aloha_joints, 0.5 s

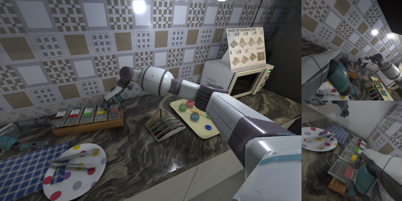R joints 89 44 -67 80 98 -66 -40, 808 -199 102, -3 1 -100, 38 93 0, 26, tips 25 26 134, 26 89 134, 9 56 79. L joints 41 37 -11 113 90 -58 42, 655 105 229, -19 -93 -30, -98 20 0, 82, tips 21 -6 153, 29 -109 155, 6 -109 154. Torso joints 500. Base. Head -34 35. Camera 175 -50 596, 68 -46 -57, -56 -83 0
[0.722, 0.638, -0.195, 1.975, 1.567, -1.009, 0.728, 0.69, 0.021, -0.006, 0.153, 0.029, -0.109, 0.155, 0.006, -0.109, 0.154, 1.553, 0.769, -1.175, 1.390, 1.711, -1.152, -0.692, 0.22, 0.025, 0.026, 0.134, 0.026, 0.089, 0.134, 0.009, 0.056, 0.079, 0.500, 0.000, 0.000, 0.000, -0.598, 0.607]

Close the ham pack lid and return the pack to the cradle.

[0.722, 0.637, -0.195, 1.974, 1.567, -1.009, 0.728, 0.69, 0.022, -0.007, 0.153, 0.029, -0.109, 0.155, 0.006, -0.109, 0.154, 1.551, 0.769, -1.175, 1.390, 1.709, -1.151, -0.693, 0.25, 0.025, 0.023, 0.134, 0.026, 0.092, 0.135, 0.009, 0.055, 0.080, 0.500, 0.000, 0.000, 0.000, -0.598, 0.607]
